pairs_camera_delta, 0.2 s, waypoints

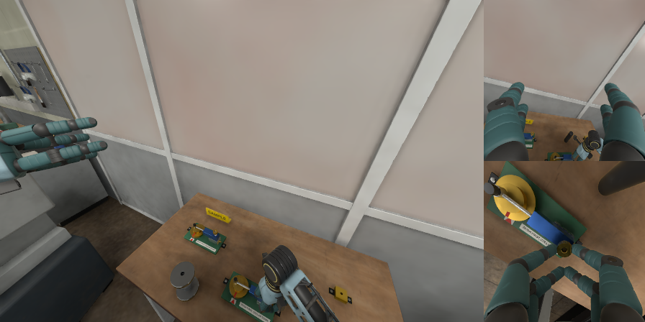R 94 451 517, -1 87 50, 97 -11 20, 17, tips 18 -16 131, 19 17 131, -19 6 127, -19 -6 127. L -279 -35 292, 62 -33 71, 73 -7 -68, 112, tips 19 66 131, 19 -66 131, -19 -66 131, -19 66 131. Base. Camera 736, 0 -86 -50

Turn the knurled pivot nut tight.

R: position x=-12 y=-1 z=+1 rotation rx=-0.1 ry=+34.0 rz=+19.1 grip=-14 thumb thumb_x=+0 thumb_y=+11 thumb_z=-3 index index_x=+0 index_y=-16 index_z=-7 middle middle_x=+0 middle_y=-6 middle_z=-2 ring ring_x=+0 ring_y=+6 ring_z=-2 | L: position x=+0 y=+0 z=+0 rotation rx=+0.1 ry=+0.0 rz=+0.1 | base forward=+0 left=+0 turn_left=+0.0
